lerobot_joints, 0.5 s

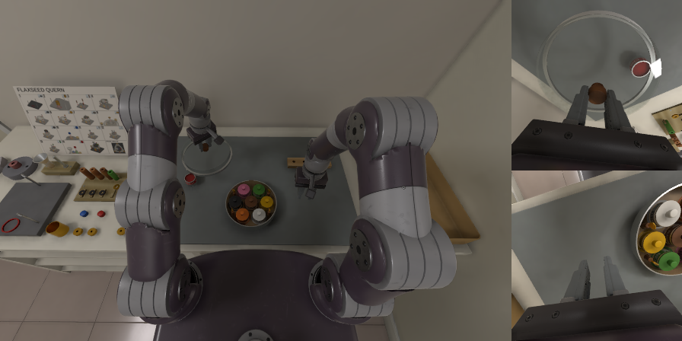R joints -2 9 39 105 2 33 4, 365 -175 140, -9 2 -100, 8 100 1, 26. L joints -1 47 -5 91 -13 38 52, 572 209 170, 17 14 -98, -65 76 -1, 29. Torso joints 724. Base. Head 0 55. Camera 16 1 789, 57 0 -82, 0 -100 0
{"right_j1.pos": -1.6, "right_j2.pos": 8.5, "right_j3.pos": 39.0, "right_j4.pos": 104.7, "right_j5.pos": 2.3, "right_j6.pos": 32.6, "right_j7.pos": 4.4, "right_grip.pos": 28, "left_j1.pos": -1.3, "left_j2.pos": 47.3, "left_j3.pos": -5.0, "left_j4.pos": 90.7, "left_j5.pos": -13.2, "left_j6.pos": 37.7, "left_j7.pos": 51.5, "left_grip.pos": 31, "t1.pos": 724.4, "forward.pos": 0.0, "left.pos": 0.0, "turn_left.pos": 0.0, "pan.pos": 0.0, "tilt.pos": 55.0}

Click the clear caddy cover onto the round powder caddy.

{"right_j1.pos": 6.4, "right_j2.pos": 12.8, "right_j3.pos": 37.5, "right_j4.pos": 100.7, "right_j5.pos": 1.6, "right_j6.pos": 36.7, "right_j7.pos": 3.0, "right_grip.pos": 28, "left_j1.pos": -13.6, "left_j2.pos": 34.2, "left_j3.pos": 0.6, "left_j4.pos": 109.0, "left_j5.pos": -19.1, "left_j6.pos": 29.5, "left_j7.pos": 65.6, "left_grip.pos": 20, "t1.pos": 724.6, "forward.pos": -0.1, "left.pos": 0.1, "turn_left.pos": 0.0, "pan.pos": 0.0, "tilt.pos": 54.9}
